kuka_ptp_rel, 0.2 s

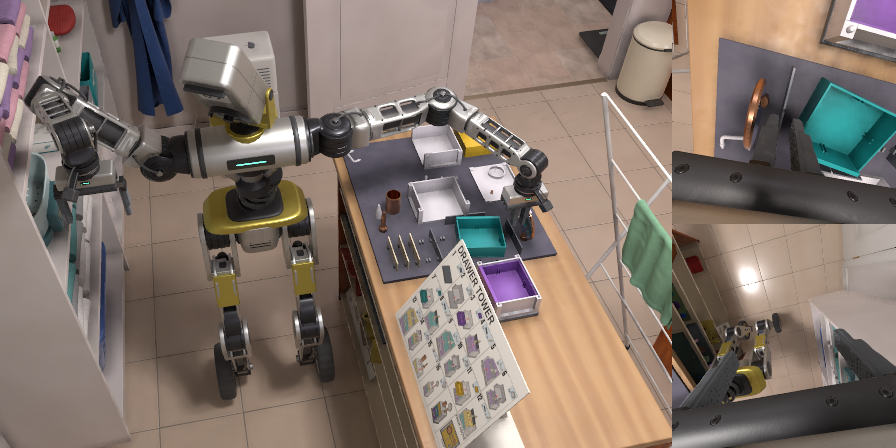R joints 2 137 25 93 -40 106 -159, 322 -336 458, 0 0 -100, 0 -100 0, 110. L joints 82 105 -95 68 97 -79 -36, 208 702 96, 0 -1 -100, 2 -100 1, 15. Torso joints 457. Base. Camera 1463 -46 1547, -67 13 -73, 19 98 -1

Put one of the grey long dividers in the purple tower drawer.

L: PTP_REL {A1 -0.21, A2 -0.27, A3 -0.97, A4 -0.33, A5 0.56, A6 1.04, A7 -0.20}
